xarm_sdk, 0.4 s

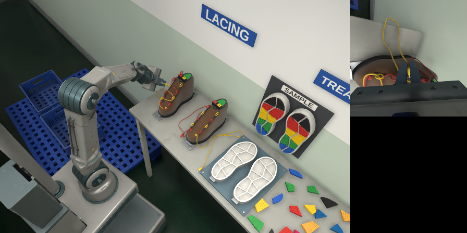R 594 45 129, 65 -15 -75, 76 14 63, 7. Camera -97 -545 1034, 49 36 -79, 59 -80 0
arm.set_servo_cartesian([593.5, 44.8, 129.4, 139.7, 12.0, 90.6])
arm.set_gripper_position(50)

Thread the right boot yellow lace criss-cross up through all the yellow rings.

arm.set_servo_cartesian([593.1, 34.5, 131.4, 139.6, 12.0, 90.6])
arm.set_gripper_position(0)
